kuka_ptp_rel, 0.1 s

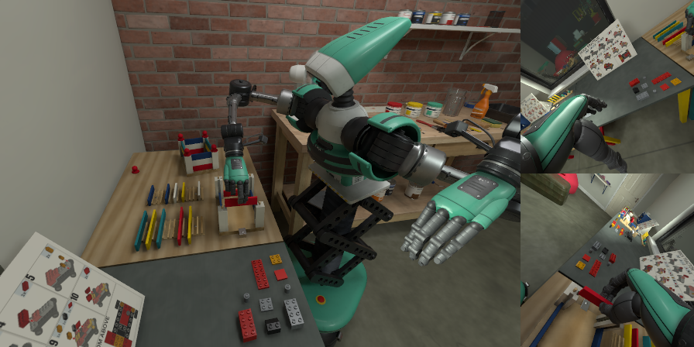R joints 112 38 -103 112 102 -40 -10, 447 39 900, 2 6 -100, 19 98 7, 3, tips 15 38 124, 23 56 125, 7 56 125, -10 42 56, -22 41 51. L joints 122 135 -64 128 107 -94 -4, 233 483 1068, 0 1 -100, -100 -1 0, 96, tips 15 12 123, 21 -106 124, 4 -106 125, -13 -107 122, -28 -104 102. Torso joints 186. Base. Camera 651 649 1385, -34 -78 -52, -92 38 3

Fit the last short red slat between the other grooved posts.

R: PTP_REL {A1 -0.32, A2 0.01, A3 -0.10, A4 -0.15, A5 -0.17, A6 0.16, A7 -0.21}
R: GRIP(0.0)
